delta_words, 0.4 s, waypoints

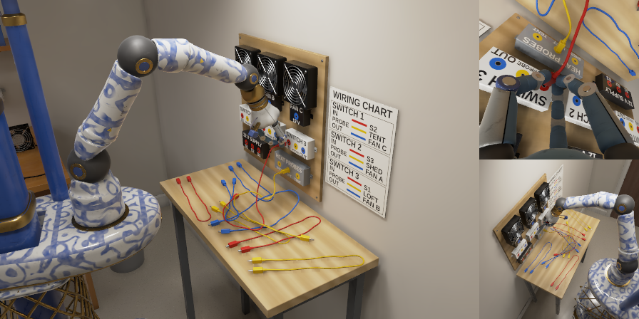R 94 554 1250, 36 91 22, -54 1 84, 4, tips 0 -21 145, 2 1 147, -7 1 149. Base. Camera 771, -2 44 90, 100 4 0

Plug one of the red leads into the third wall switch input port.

R right 8 away 4 tipaway 0 open 44t500532480i462478456m545478451 B500500500
